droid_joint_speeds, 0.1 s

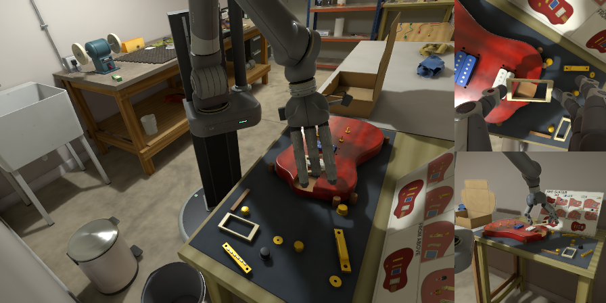R joints -9 8 12 119 -13 44 36, 534 179 970, 25 11 -96, 88 -44 19, 88, tips 0 -58 176, 30 95 176, 0 53 178, -30 95 176. Torso joints 674. Base. Camera 995 -121 1386, -81 13 -58, 24 96 -11

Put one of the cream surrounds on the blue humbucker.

[-0.08, -0.09, 0.13, 0.11, -0.09, -0.02, -0.40, 0.53, 0.000, 0.000, 0.000, 0.000, 0.000, 0.000, 0.000, 0.000, 0.000, 0.000, 0.000, 0.000, 0.000, 0.000, 0.000, 0.00]
